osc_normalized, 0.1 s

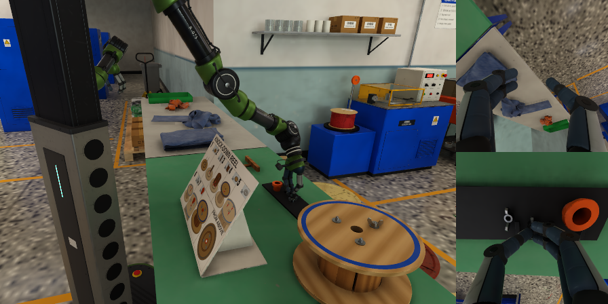R 436 -549 836, 0 0 -100, 50 87 0, 0, tips 0 -8 145, 12 7 146, -12 7 147. L 365 422 1156, 21 15 -97, -20 97 11, 46, tips 0 32 146, 12 -31 146, -12 -31 146. Base. Camera -558 -887 1385, 78 51 -36, 55 -83 1

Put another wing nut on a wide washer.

[-0.019, -0.016, 0.078, 0.000, 0.000, 0.000, 1.00, 0.000, 0.000, 0.000, 0.000, 0.000, 0.000, 0.000, 0.000, 0.000, 0.000, 0.000, 0.000, 0.000, 0.000, 0.000, 0.27, 0.000, 0.000, 0.000, 0.000, 0.000, 0.000, 0.000, 0.000, 0.000, 0.000, 0.000, 0.000]
